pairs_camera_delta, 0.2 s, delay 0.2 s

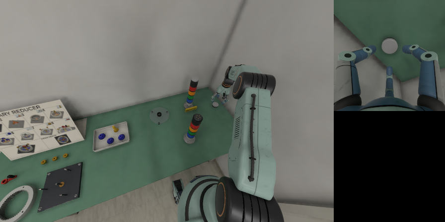R 416 -92 904, 0 59 81, -70 -58 42, 67, tips 0 -42 146, 36 21 147, -36 21 147. Base. Camera 748, 0 -59 -81

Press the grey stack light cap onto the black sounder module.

position x=-2 y=+31 z=+38 grip=-22 thumb thumb_x=+0 thumb_y=+12 thumb_z=+0 index index_x=-10 index_y=-6 index_z=+0 middle middle_x=+10 middle_y=-6 middle_z=+0 | base forward=+0 left=+0 turn_left=+0.0
